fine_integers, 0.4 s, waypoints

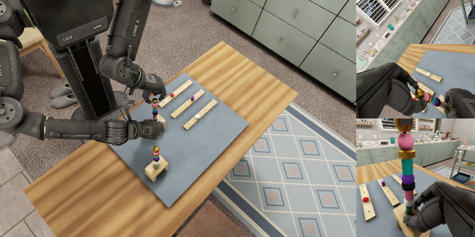R 507 52 86, -42 49 -76, 75 66 2, 8, tips 17 23 104, 14 49 105, 5 38 52, -8 36 47, -18 35 43. L 500 55 232, 0 0 -100, -27 -96 0, 14, tips 13 -21 104, 12 -58 105, 5 -37 62, -8 -34 55, -18 -33 49. Base. Camera 873 -192 892, -36 35 -87, 61 79 7
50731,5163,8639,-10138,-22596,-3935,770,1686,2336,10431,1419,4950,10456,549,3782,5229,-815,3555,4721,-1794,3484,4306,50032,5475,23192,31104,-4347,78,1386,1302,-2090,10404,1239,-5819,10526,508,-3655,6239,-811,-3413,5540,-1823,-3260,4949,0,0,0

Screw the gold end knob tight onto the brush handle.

50578,5129,7866,-10157,-22595,-3803,0,1394,3785,9999,1553,3732,9992,548,3788,5227,-822,3572,4696,-1705,3401,4357,50005,5354,23124,31101,-4398,30,1395,1319,-2149,10408,1221,-5794,10524,471,-3677,6201,-812,-3414,5544,-1807,-3262,4921,4,-7,-1
